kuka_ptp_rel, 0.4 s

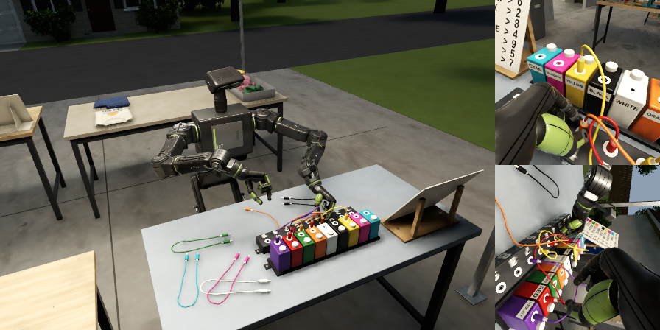R joints 90 29 -72 74 100 -54 -76, 646 -52 216, 68 14 -72, -20 98 0, 13, tips 15 27 124, 15 67 125, 6 43 74, -10 40 66, -22 39 59. L joints 75 41 -80 87 33 -60 117, 677 198 63, 46 -44 -78, -70 -71 -1, 0, tips 20 -35 123, 16 -56 126, 7 -45 62, -10 -43 56, -22 -42 51. Torso joints 358. Base. Camera 1576 -479 935, -81 32 -49, 39 92 -4

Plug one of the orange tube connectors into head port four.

L: PTP_REL {A1 -0.05, A2 0.02, A3 0.00, A4 0.08, A5 -0.06, A6 -0.02, A7 0.06}
L: GRIP(0.0)
L: SET_thumb({thumb_x -1.8, thumb_y -0.5, thumb_z -0.1})
